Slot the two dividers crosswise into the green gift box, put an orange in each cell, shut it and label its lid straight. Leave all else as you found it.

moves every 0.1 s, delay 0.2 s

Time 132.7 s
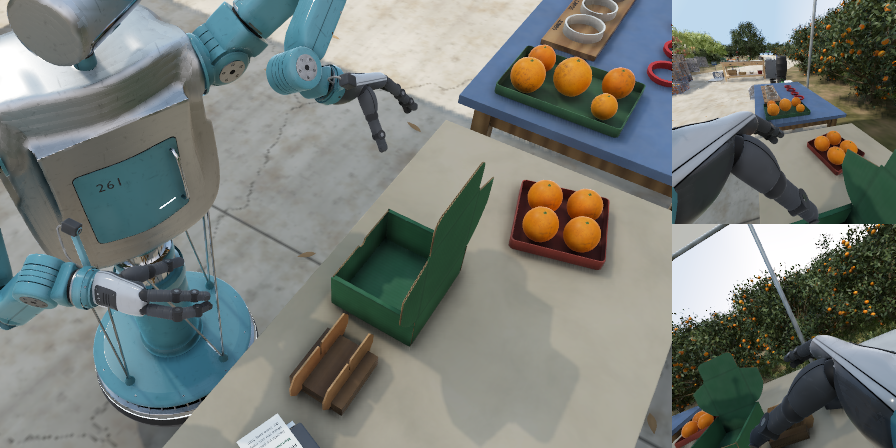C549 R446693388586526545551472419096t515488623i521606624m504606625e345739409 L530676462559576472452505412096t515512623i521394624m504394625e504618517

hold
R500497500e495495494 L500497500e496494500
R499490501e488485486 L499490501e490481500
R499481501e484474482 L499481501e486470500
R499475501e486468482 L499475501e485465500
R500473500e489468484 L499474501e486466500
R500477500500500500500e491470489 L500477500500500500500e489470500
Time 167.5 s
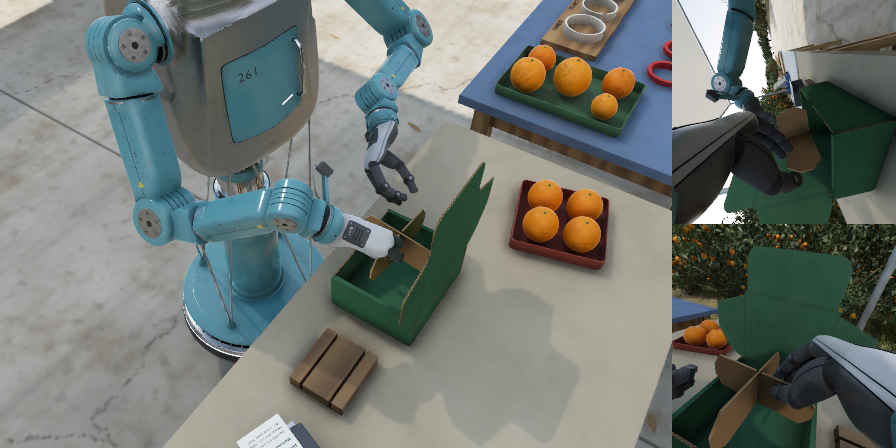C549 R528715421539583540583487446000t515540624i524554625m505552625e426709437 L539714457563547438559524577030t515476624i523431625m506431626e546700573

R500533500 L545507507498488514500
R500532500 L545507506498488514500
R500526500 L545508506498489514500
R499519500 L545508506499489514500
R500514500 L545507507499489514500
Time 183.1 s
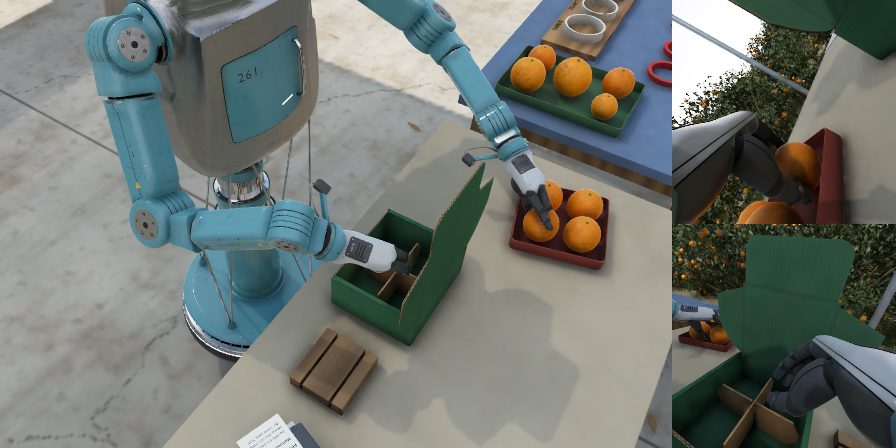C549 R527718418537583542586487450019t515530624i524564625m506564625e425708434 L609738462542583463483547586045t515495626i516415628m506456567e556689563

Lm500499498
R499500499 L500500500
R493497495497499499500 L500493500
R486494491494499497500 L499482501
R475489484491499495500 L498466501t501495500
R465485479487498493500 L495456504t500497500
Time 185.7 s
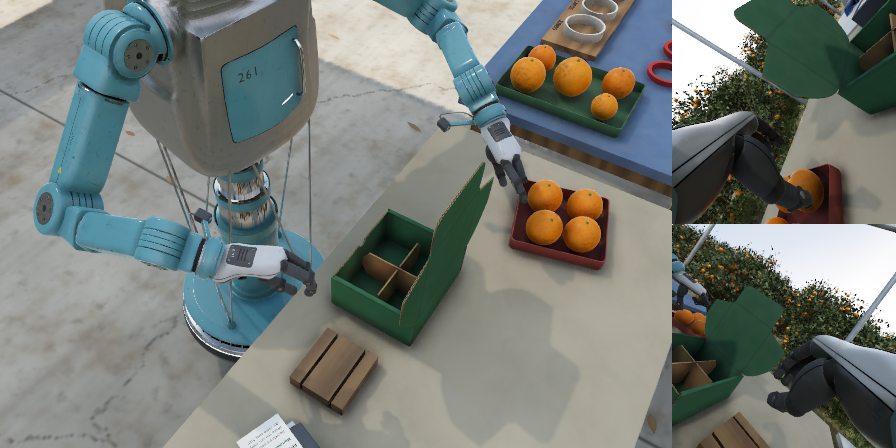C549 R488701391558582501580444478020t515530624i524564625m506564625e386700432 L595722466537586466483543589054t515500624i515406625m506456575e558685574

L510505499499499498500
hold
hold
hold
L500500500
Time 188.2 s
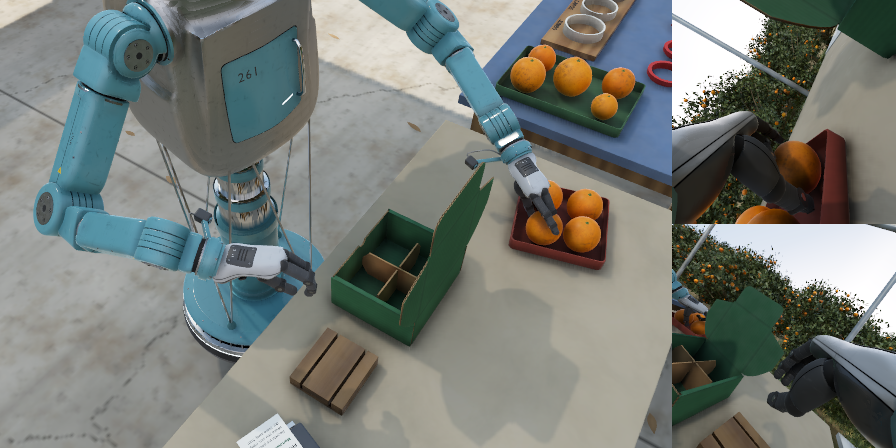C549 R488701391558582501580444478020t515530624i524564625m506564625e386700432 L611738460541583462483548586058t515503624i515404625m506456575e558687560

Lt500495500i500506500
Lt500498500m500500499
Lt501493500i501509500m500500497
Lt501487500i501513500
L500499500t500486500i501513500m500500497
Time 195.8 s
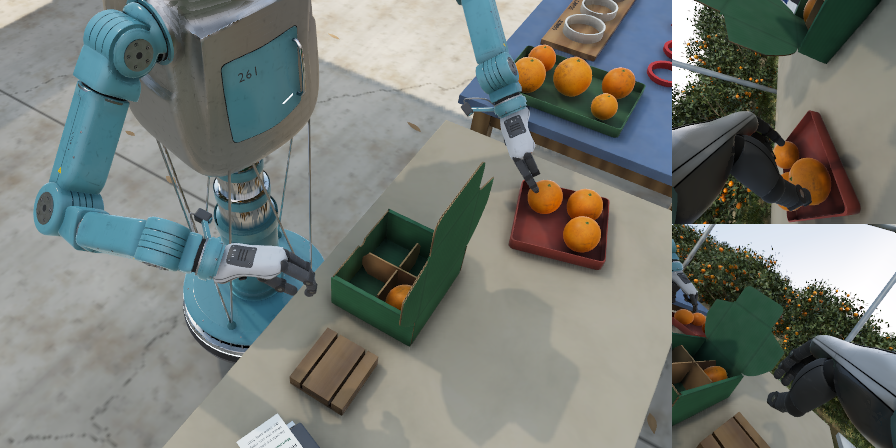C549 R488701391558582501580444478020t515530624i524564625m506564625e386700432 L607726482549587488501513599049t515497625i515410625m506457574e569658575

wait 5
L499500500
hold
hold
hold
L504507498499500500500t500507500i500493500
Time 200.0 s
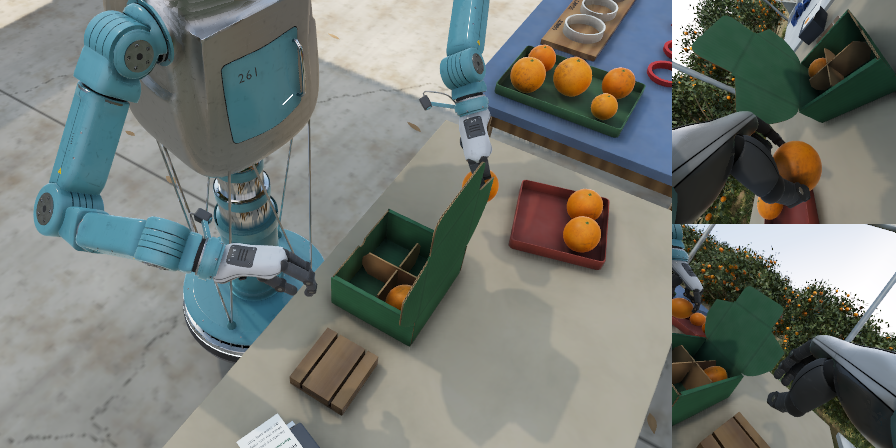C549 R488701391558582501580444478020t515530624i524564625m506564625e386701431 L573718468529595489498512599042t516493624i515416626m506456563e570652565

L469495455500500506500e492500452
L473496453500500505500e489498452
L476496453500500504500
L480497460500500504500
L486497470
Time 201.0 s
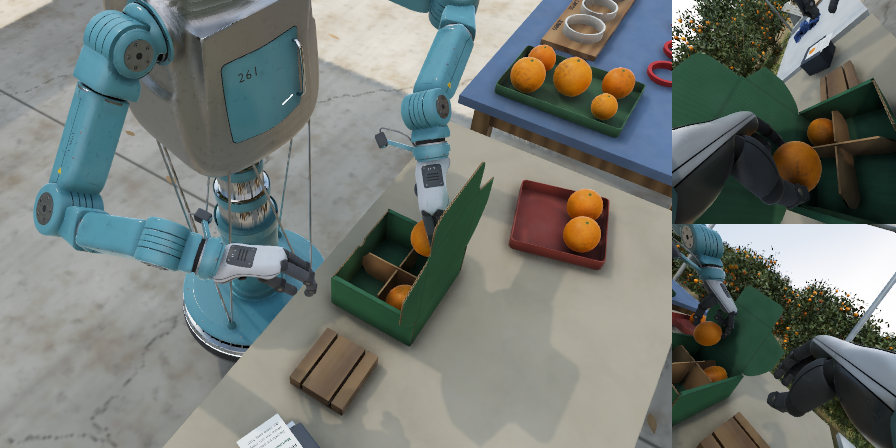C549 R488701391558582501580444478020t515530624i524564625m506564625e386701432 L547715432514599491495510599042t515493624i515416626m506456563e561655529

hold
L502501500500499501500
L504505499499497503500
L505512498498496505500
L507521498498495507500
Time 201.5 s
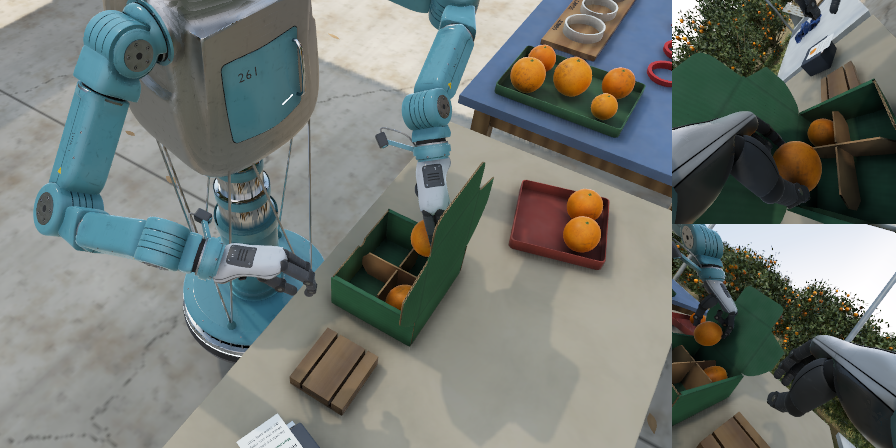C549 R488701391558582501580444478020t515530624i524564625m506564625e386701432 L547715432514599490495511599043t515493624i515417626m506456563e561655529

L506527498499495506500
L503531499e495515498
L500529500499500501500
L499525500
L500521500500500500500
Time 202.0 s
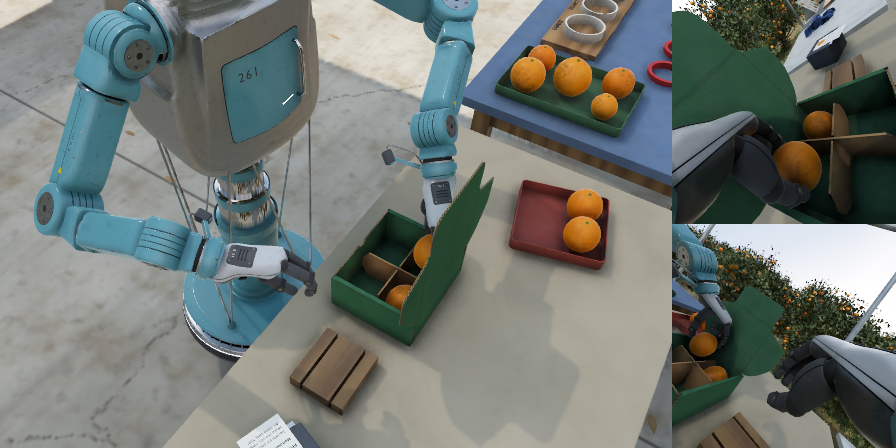C549 R488701391558582501580444478020t515530624i524564625m506564625e386701432 L550727431506599489486512598043t515493624i515417626m506456563e560663529

L500516500
L500509500
Lt502486500i500512499
L500500500
hold
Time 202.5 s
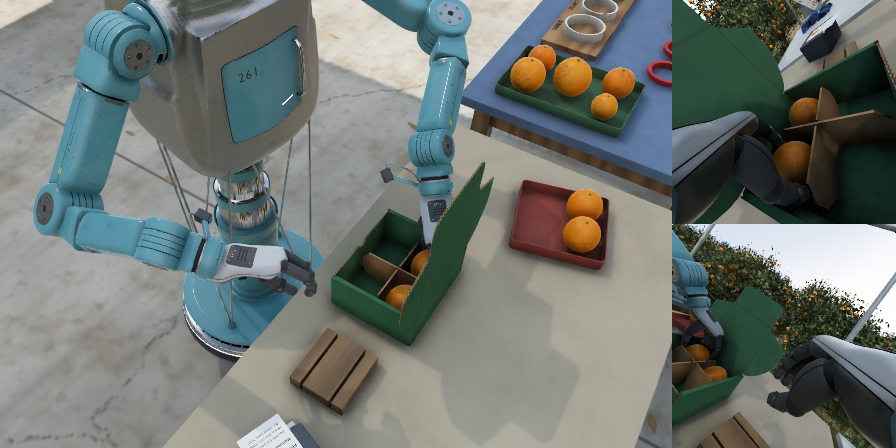C549 R488701391558582501580444478020t515530624i524564625m506564625e386701432 L550737431505599488487512598043t515493624i515417626m506456563e558669528

hold
Lt500493500i501506500
Lt499500500i501500500
L500498500t500501500i500499500
L500497500t500502500i500499500
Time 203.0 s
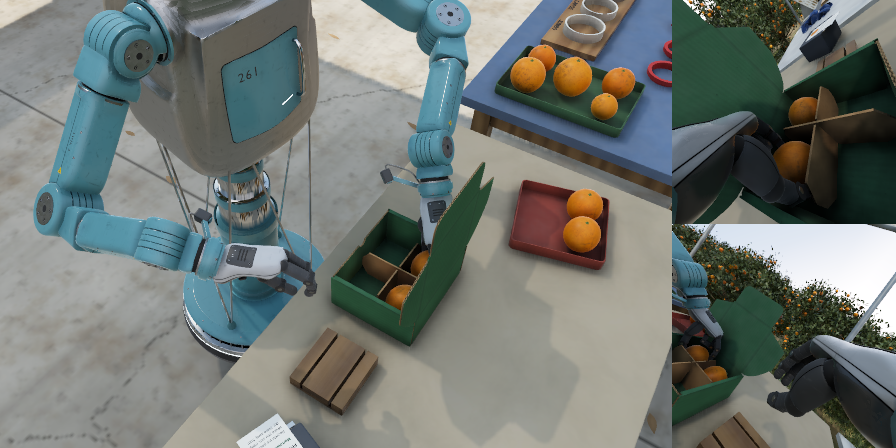C549 R488701391558582501580444478020t515530624i524564625m506564625e386701432 L550737431505599488487512598043t516493625i515416625m506456563e557669528

L500491500t500503500i499497500
L500480501t500504500i500494500m500501503
L499466503t499502500m500500506
L499459509m500502507e512475511
L496470527500499500500m500500506e516481525
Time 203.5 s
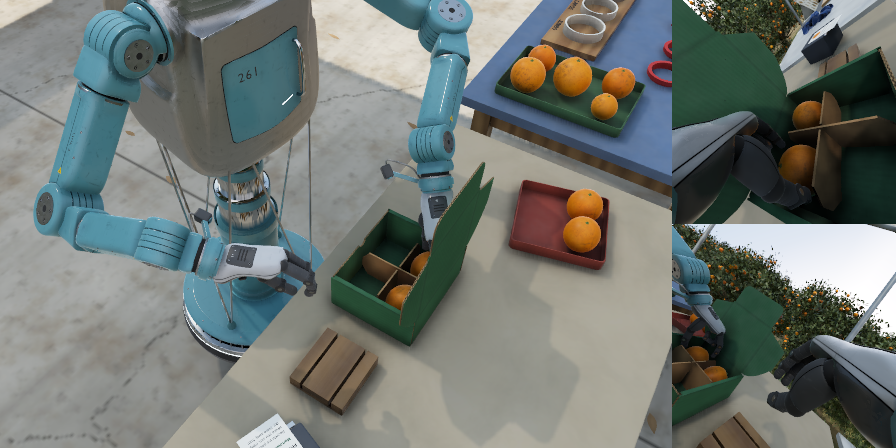C549 R488701391558582501580444478020t515530624i524564625m506564625e386701432 L550732431505599488487513598047t516496625i515413625m506456563e559667529

L494488546m500500505
L494500555499499499500m500499504
L498503556499498498500
L511505552498497497500
L526506545497495496500
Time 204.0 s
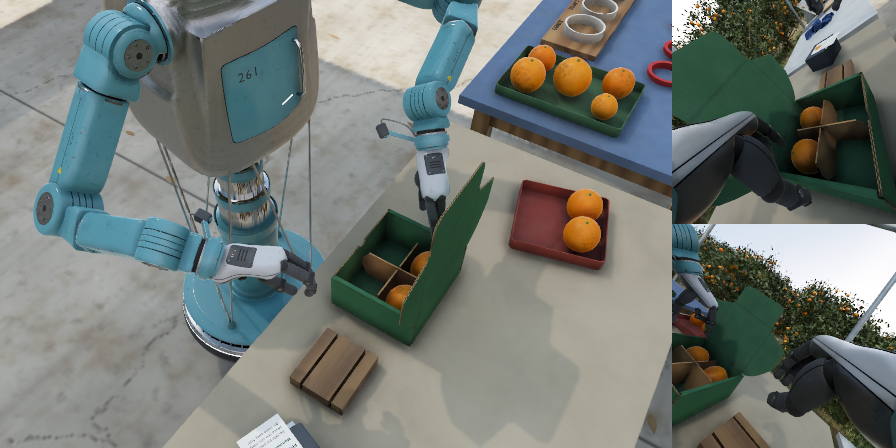C549 R488701391558582501580444478020t515530624i524564625m506564625e386701432 L548720448507599487486514598049t515497625i515410625m506456573e566660545

L541506533496494495500e501500542
L549505520495493495500e500498531
L553505513495493494500e499499522
L554505511495493493500
L555504510494492493500
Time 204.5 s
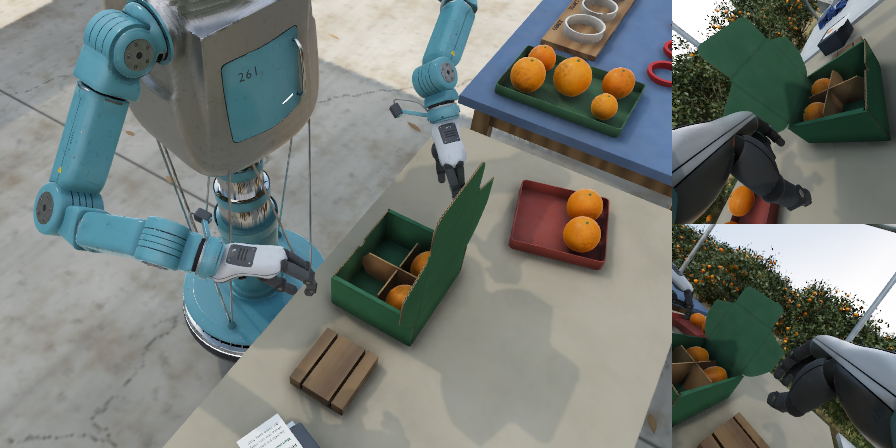C549 R488701391558582501580444478020t515530624i524564625m506564625e386701432 L564723468516597481478522595049t515497625i515410625m506456574e568662568

L555504510494492494500
L555504510494493493500
L555504510494493493500
L555504510494492493500
L554504509495492493500
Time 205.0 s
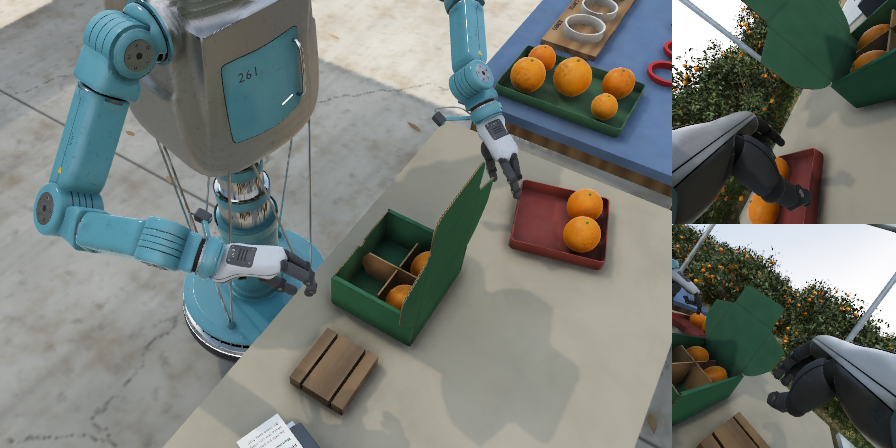C549 R488701391558582501580444478020t515530624i524564625m506564625e386701432 L593725473530592475469535589049t515497625i515410625m506456574e567665576

L552504509495493494500
L548503508495494494500
L538503507496495495500
L526502504497496496500
L514500502
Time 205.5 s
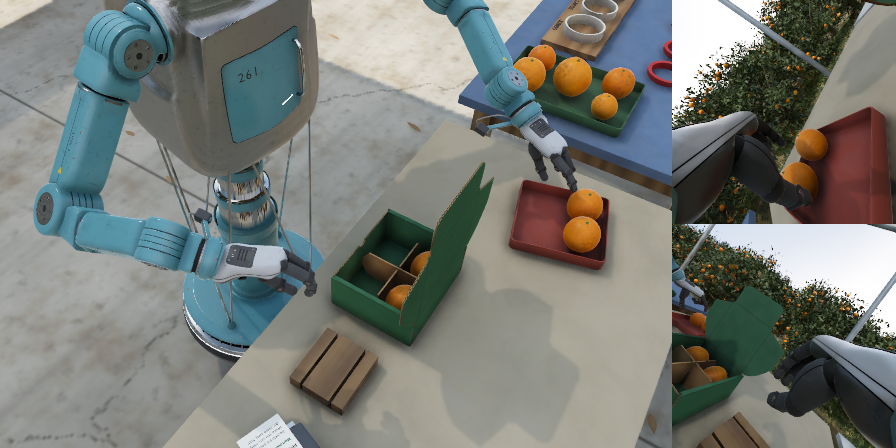C549 R488701391558582501580444478020t515530624i524564625m506564625e386701432 L622727478543585471463547580049t515497625i515410625m506456574e565672574

L504500500
hold
hold
L503506497t500504500i500496500
L508513495t500507500i500493500
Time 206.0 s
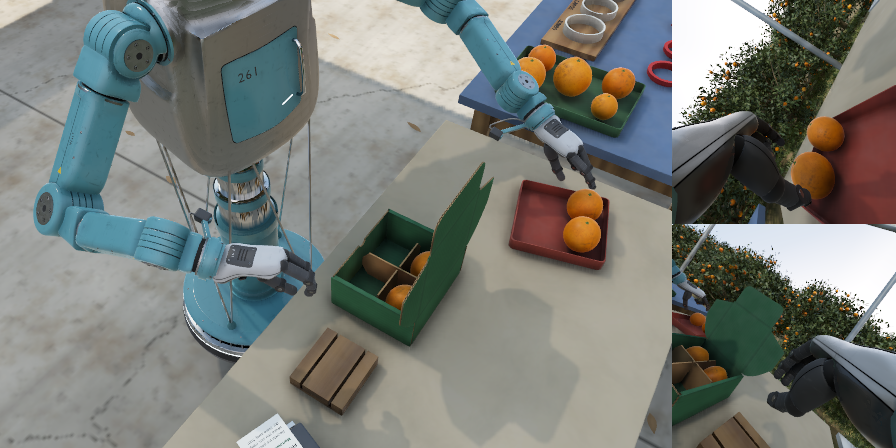C549 R488701391558582501580444478020t515530624i524564625m506564625e386701432 L629727479547583470462550578049t515497625i515410625m506456574e564675571

L511519493
L512520493
L510519493
L508515494
L505509497
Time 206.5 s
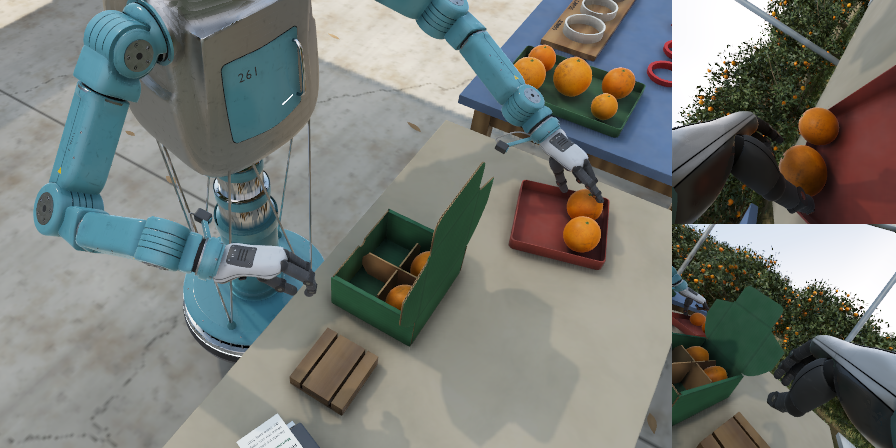C549 R488701391558582501580444478020t515530624i524564625m506564625e386701432 L634735476547583470462550578060t515504625i515403625m506456574e562680564

hold
hold
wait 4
L501500500
hold
hold
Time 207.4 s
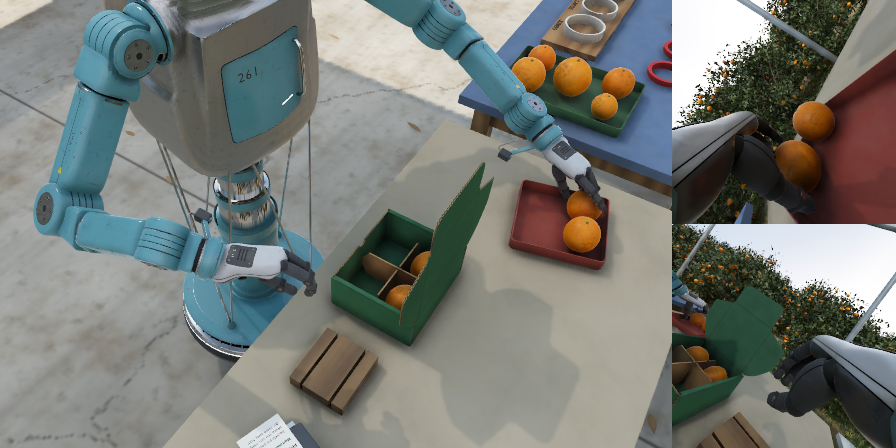C549 R488701391558582501580444478020t515530624i524564625m506564625e386701432 L636738475547583470461550578060t515504625i515403625m506456574e560683558

hold
Lt500496500i500505500
Lt500490500i500511500
Lt500490500i500511500
Lt500491500i500511500
Lt500492500i500504500
Lt500499500
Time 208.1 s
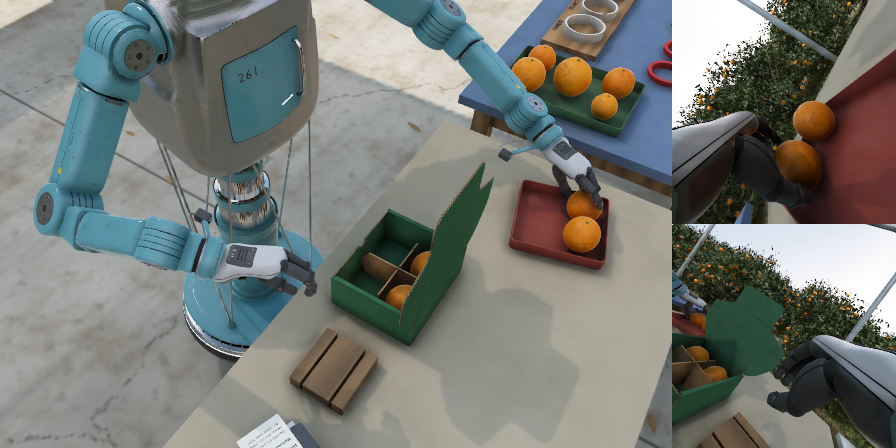C549 R488701391558582501580444478020t515530624i524564625m506564625e386701432 L636738475547583470461550578046t515495625i515413625m506456574e560683558

Lt501494500i501507500m500500498
Lt501490500i501513500m500500497
L500494500t500489500m500500497
L500485500t500487499i501514499m500500497
L498471500t500486499i501512499m500500497
L493458499m500500497
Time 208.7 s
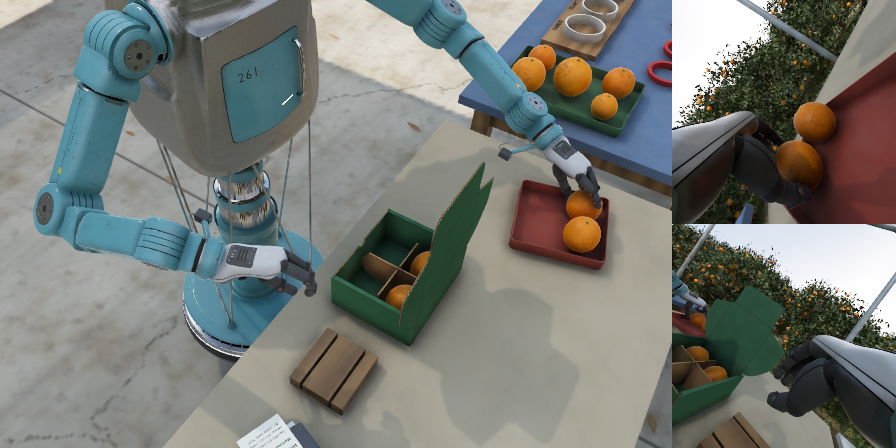C549 R488701391558582501580444478020t515530624i524564625m506564625e386701432 L636737475547583470462550578043t516494625i515416626m506456571e561682558

L481457498500500501500m500500497e515462524
L464466495501501502500e510468523
L452475493501502502500m500500497e505477521
L447478492501502502500
L446480491501502502500m500500497
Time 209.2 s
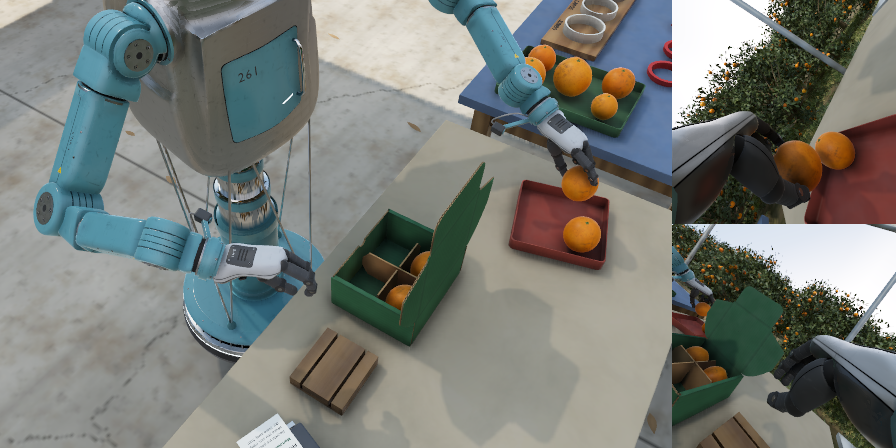C549 R488701391558582501580444478020t515530624i524564625m506564625e386700432 L625718473546584471461549578043t515494624i515417626m506456567e567667569

L446480490502502502500
L446480490502502502500
L446480491502502502500m500499499
L447480491501502502500e503493493
L447480490501502503500e503493488
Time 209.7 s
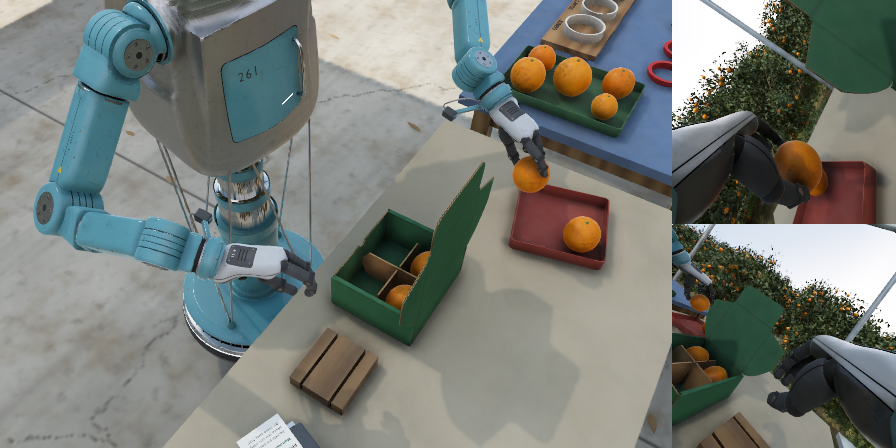C549 R488701391558582501580444478020t515530624i524564625m506564625e386700432 L596708469542586472462545581043t515494624i515417626m506456563e568661574

L447482489502502503500e503495482
L447483487502503503500e502496476
L447488484503504504500e501498469
L449493479504505506500e499499462
L451500473506506508500e497500457
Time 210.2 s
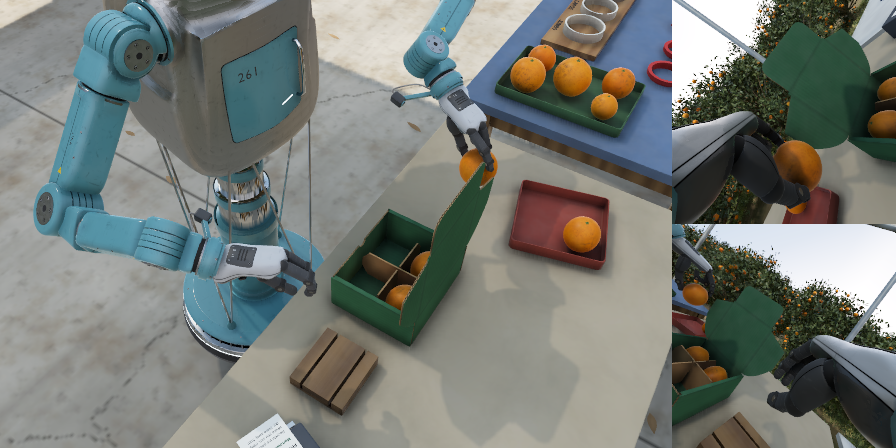C549 R488701391558582501580444478020t515530624i524564625m506564625e386701432 L568699464537589473463541583043t515494624i515417626m506455563e569659567

L455506468507507509500e494500455
L458511465507508510500e490501455
L462515463507509511500e488503458
L464518461508510511500e485504458
L465519460508510511500e481505458
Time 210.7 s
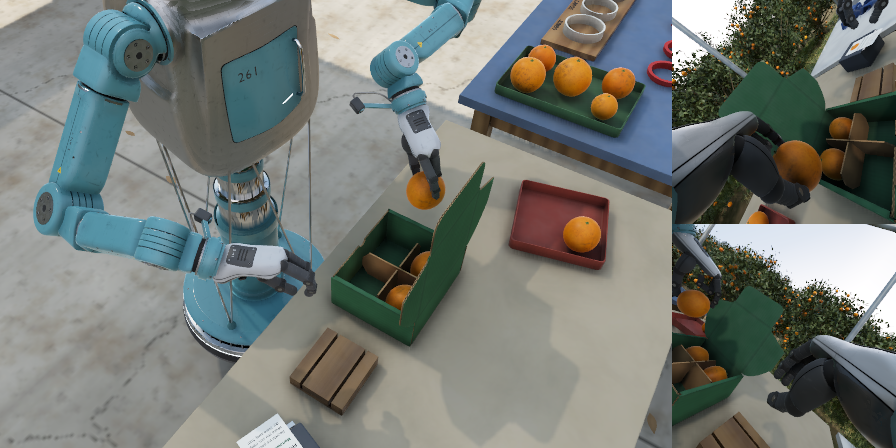C549 R488701391557582501580444478020t515530624i524564625m506564625e386700432 L543702448520596480469525592043t515494624i515417626m506455563e567659544

L466518460507509512500e478505460
L467518462507509511500e476505462
L472515468506507509500e477505467
L479511476504505507500e481504476
L488506486502503505500
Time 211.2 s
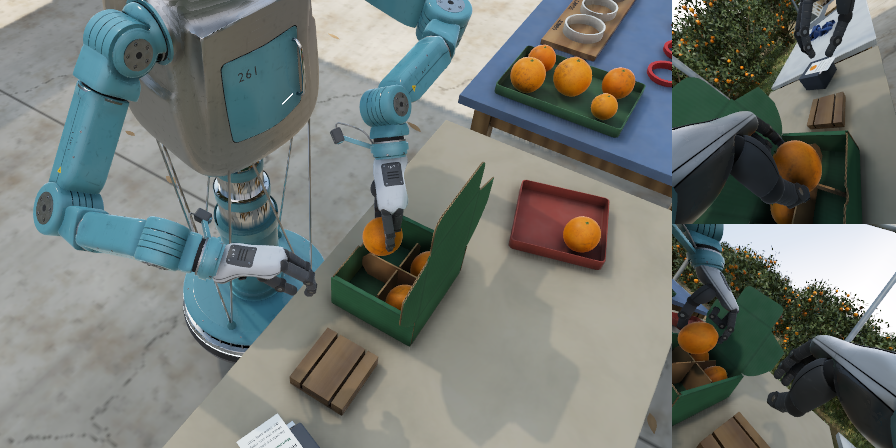C549 R488701391557582501580444478020t515530624i524564625m506564625e386700432 L524712428498600494482506598043t515493624i515416626m506455563e556661522

L495502494
L499501499
hold
hold
hold
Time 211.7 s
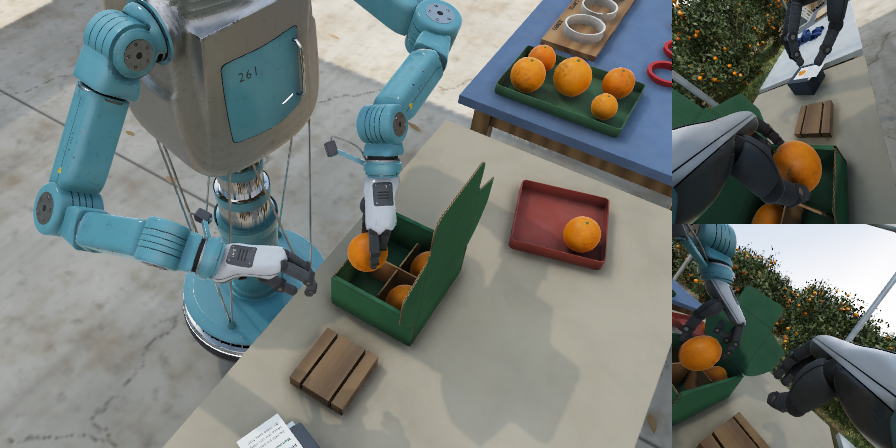C549 R488701391558582501580444478020t515530624i524564625m506564625e386700432 L519715423492600497485502599043t515493624i515416626m506455563e550663515

L500506500499501498500
L500515500498501496500
L499523500
L499527500499500498500
L500529500
L500528500
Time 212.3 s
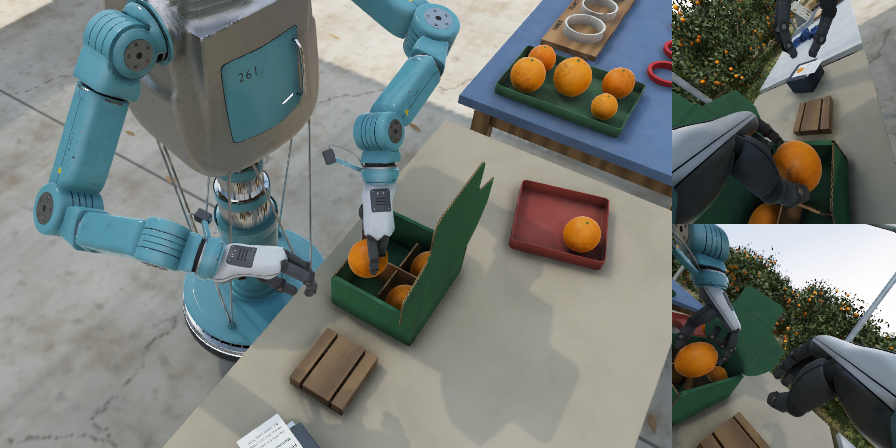C549 R488701391558582501580444478020t515530624i524564625m506564625e386700432 L519720423495600495486504599043t515493624i515416626m506455563e549666515

L500524500
L500519500e496507499
L500514500
L500510500
L500506500
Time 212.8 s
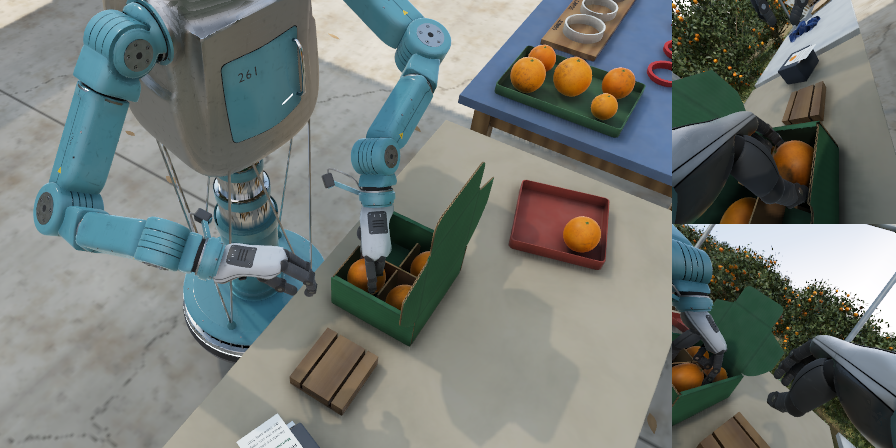C549 R488701391558582501580444478020t515530624i524564625m506564625e386700432 L519734423496600495486505599043t515493624i515416626m506455563e546673516

hold
hold
Lt501490500i500509499
L500498500t500497500i500503500
Lt500501500i500499500
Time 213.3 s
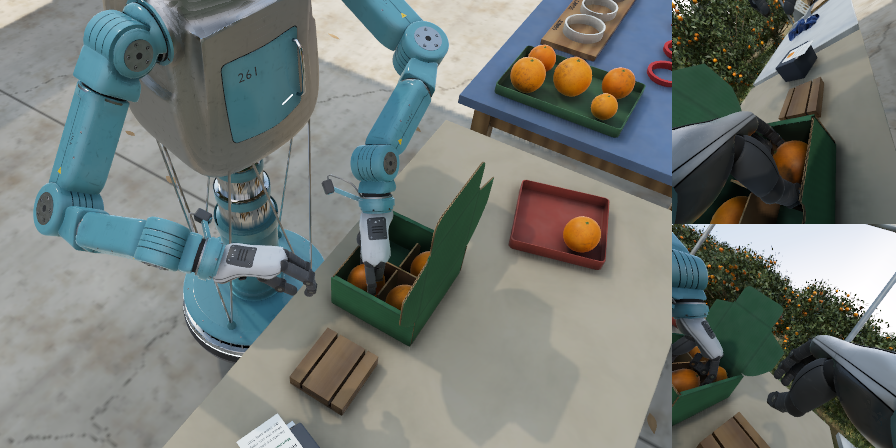C549 R488701391558582501580444478020t515530624i524564625m506564625e386701432 L519737423496600495486505599043t515493624i515416626m506455563e545674515

L501497500t500501500
L500491501t500503500i500497500
L500481501t500503500i500496500m500500501
L502466502500500499500t500503500i500494500m500501505
L506458507499499499500m500502507
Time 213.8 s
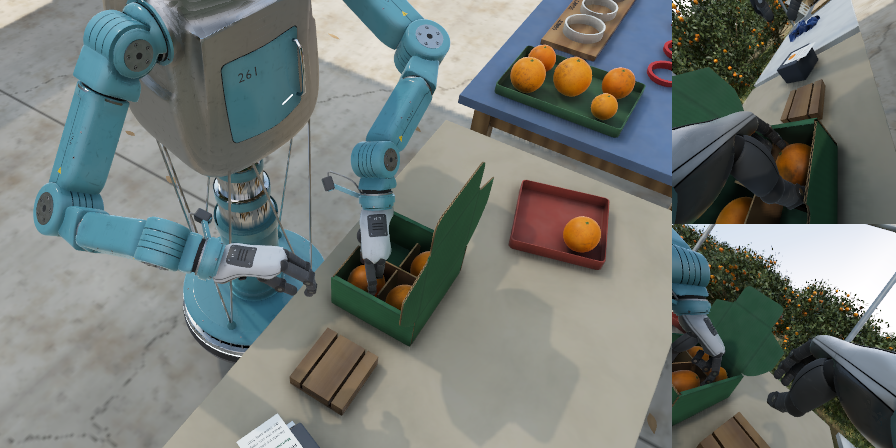C549 R488701391558582501580444478020t515530624i524564625m506564625e386701432 L519734423496600494486505599046t515495624i515414625m506455563e546673516

L517469521498498498500m500502508e524484522
L529487535497496496500m500500506e529492536
L536499543496495496500m500499504e528500546
L536503544495495496500e525502550
L536504544495496495500
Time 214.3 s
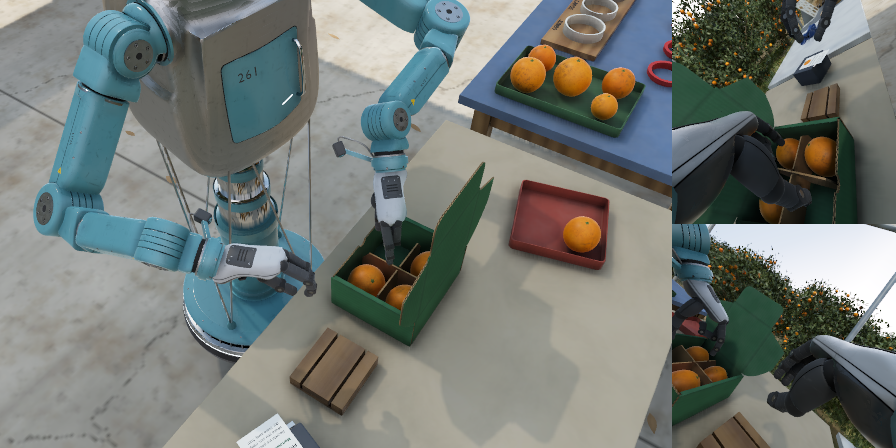C549 R488701391558582501580444478020t515530624i524564625m506564625e386701432 L528720433501600490482510598049t515497624i515409626m506457572e556666524

L536504543496496495500m500500501
L536503543496495495500
L536503543496495495500
L539504540496495495500e505497550
L543504535495494495500e502495545
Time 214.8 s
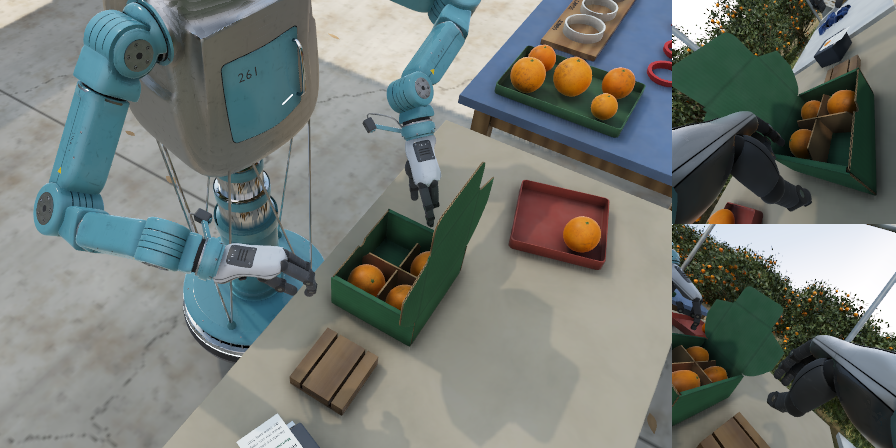C549 R488701391558582501580444478020t515530624i524564625m506564625e386701432 L548722456511598482475521595050t515497624i515409626m506456574e566668552

L548505527495494495500
L551505519495494494500
L554504508494494494500
L555504499494494494500
L555504493495494494500
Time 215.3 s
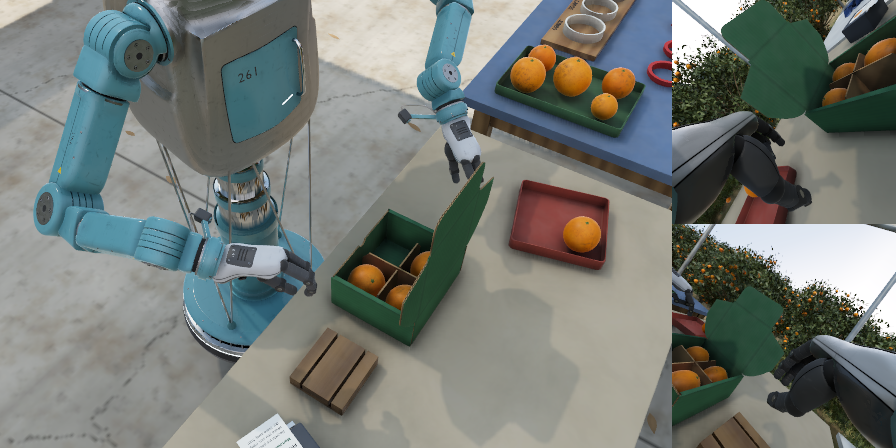C549 R488701391558582501580444478020t515530624i524564625m506564625e386701432 L573724471523594474468532589050t515497624i515409626m506456574e567667574

L554503488495494494500
L554504486494494494500e499508481
L553504486494495495500
L552503486494495494500
L548503487495495495500
